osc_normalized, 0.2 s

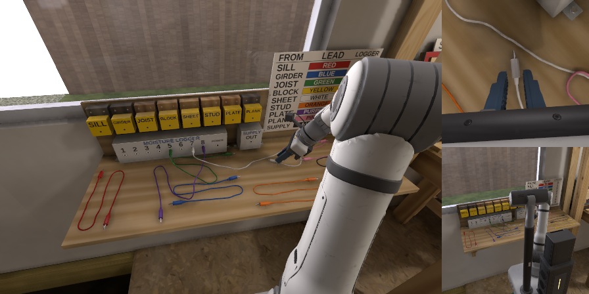R 524 -166 35, 29 41 -87, 81 -58 0, 20. Base. Head -9 38. Camera 9 137 514, 78 -12 -61, -15 -99 0

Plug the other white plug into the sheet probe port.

[0.026, 0.042, -0.087, 0.000, 0.000, 0.000, 0.63, 0.000, 0.000, 0.000, 0.000, 0.000]
